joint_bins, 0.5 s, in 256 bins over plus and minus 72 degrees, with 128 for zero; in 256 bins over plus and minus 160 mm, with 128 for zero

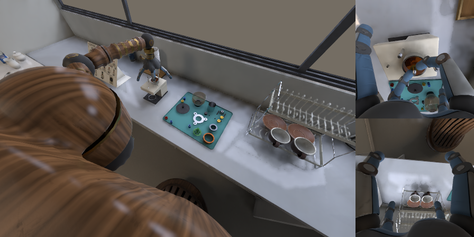R joints 102 97 -63 135 115 -103 -15, 365 -468 1303, 0 0 -100, 61 79 0, 195, tips 0 -110 179, 109 0 179, 0 109 179, -109 0 179. L joints 75 85 -93 80 86 -86 -133, 651 665 1044, 0 0 -100, 75 66 0, 15, tips 0 17 164, 131 0 168, 0 -17 164, -132 0 168. Torso joints 420. Base. Camera 94 42 1653, 47 33 -82, 57 -82 0

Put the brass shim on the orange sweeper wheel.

128 128 128 128 128 128 128 255 128 128 128 128 128 128 128 128 128 128 128 128 128 127 128 128 127 129 128 0 128 128 128 128 128 128 128 127 129 128 128 128 128 128 128 128
